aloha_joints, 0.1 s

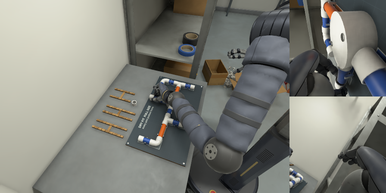R joints -47 39 -19 122 -4 33 13, 258 -102 152, 61 61 -50, 36 35 86, 96, tips 15 -12 123, 21 106 124, 4 106 125, -13 107 122, -28 104 102. L joints -23 42 -15 110 -3 -18 -25, 435 307 26, 66 39 -64, -51 86 0, 11, tips 15 -28 124, 15 -62 125, 6 -45 63, -10 -43 56, -22 -42 51. Torso joints 841. Camera -36 718 700, 54 -41 -73, -61 -79 -1
[-0.398, 0.732, -0.268, 1.918, -0.044, -0.323, -0.443, 0.12, 0.015, -0.028, 0.124, 0.015, -0.062, 0.125, 0.006, -0.045, 0.063, -0.010, -0.043, 0.056, -0.022, -0.042, 0.051, -0.822, 0.680, -0.323, 2.126, -0.062, 0.577, 0.231, 1.00, 0.015, -0.012, 0.123, 0.021, 0.106, 0.124, 0.004, 0.106, 0.125, -0.013, 0.107, 0.122, -0.028, 0.104, 0.102, 0.841]

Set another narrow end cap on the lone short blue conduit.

[-0.410, 0.724, -0.263, 1.926, -0.054, -0.325, -0.444, 0.00, 0.016, -0.045, 0.119, 0.018, -0.046, 0.120, 0.006, -0.045, 0.063, -0.011, -0.043, 0.055, -0.022, -0.042, 0.050, -0.822, 0.681, -0.323, 2.126, -0.063, 0.576, 0.231, 1.00, 0.015, -0.012, 0.123, 0.021, 0.106, 0.124, 0.004, 0.106, 0.125, -0.013, 0.107, 0.122, -0.028, 0.104, 0.102, 0.841]
